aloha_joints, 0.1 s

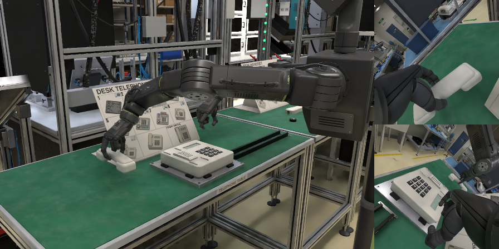R joints 80 30 -87 96 93 -54 -19, 498 15 107, 0 0 -100, 16 99 0, 32, tips 13 9 91, 13 70 92, 5 36 62, -8 34 55, -18 33 50. L joints 97 31 -123 58 73 -76 107, 657 362 82, 0 0 -100, -28 -96 0, 35, tips 12 -15 105, 20 -62 105, 5 -62 105, -8 -34 48, -18 -34 44. Torso joints 757. Base. Camera -105 1139 506, 51 -81 -29, -85 -53 0
[1.691, 0.543, -2.140, 1.014, 1.279, -1.328, 1.867, 0.43, 0.012, -0.015, 0.105, 0.020, -0.062, 0.105, 0.005, -0.062, 0.105, -0.008, -0.034, 0.048, -0.018, -0.034, 0.044, 1.403, 0.524, -1.510, 1.681, 1.617, -0.938, -0.327, 0.39, 0.013, 0.009, 0.091, 0.013, 0.070, 0.092, 0.005, 0.036, 0.062, -0.008, 0.034, 0.055, -0.018, 0.033, 0.050, 0.757, 0.000, 0.000, 0.000]

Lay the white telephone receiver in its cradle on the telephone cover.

[1.764, 0.580, -2.129, 1.082, 1.282, -1.371, 1.834, 0.25, 0.015, -0.038, 0.099, 0.019, -0.051, 0.103, 0.004, -0.051, 0.102, -0.008, -0.034, 0.048, -0.018, -0.034, 0.044, 1.403, 0.525, -1.510, 1.682, 1.616, -0.937, -0.326, 0.40, 0.013, 0.009, 0.092, 0.013, 0.070, 0.091, 0.005, 0.036, 0.061, -0.009, 0.034, 0.055, -0.018, 0.033, 0.050, 0.757, 0.000, 0.000, 0.000]
